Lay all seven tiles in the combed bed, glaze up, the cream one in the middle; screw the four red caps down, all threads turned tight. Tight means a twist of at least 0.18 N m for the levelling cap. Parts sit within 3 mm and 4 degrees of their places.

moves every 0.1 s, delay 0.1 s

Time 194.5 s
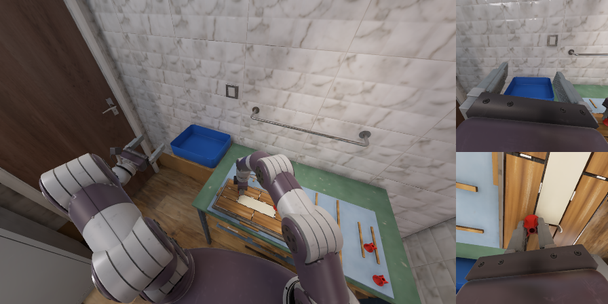C544 R516689364500600498486498401026e531584317 L416604376533493594593521469094e432557290

R501499499500556500500
R501499499500556500500
R501499499501555500500
R501499499501555500500
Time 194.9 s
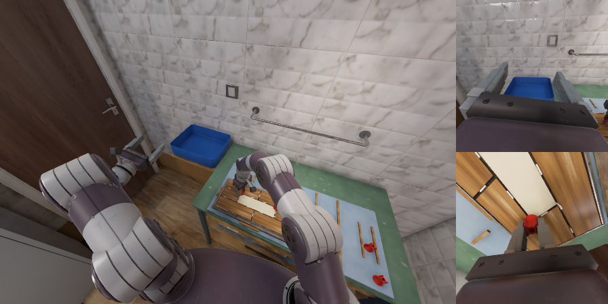C544 R516690364500600498417499445026e531584317 L416604376533493594593521469094e432557290

R501499499500555500500
R501499499500556500500
R501499499500556500500
R501499499500555500500
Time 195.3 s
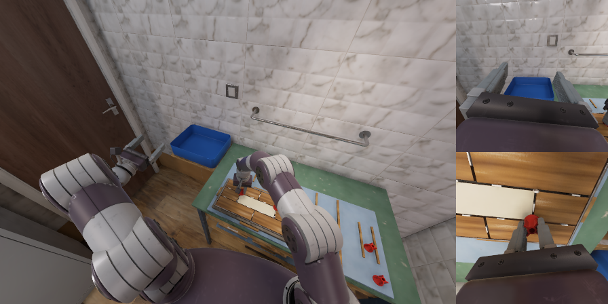C544 R516690364500600498403500525026e531584318 L416604376533493594593521469094e432557290

R501499499500555500500
R501499499500555499500
R501499499500556499500
R501499499500556500500
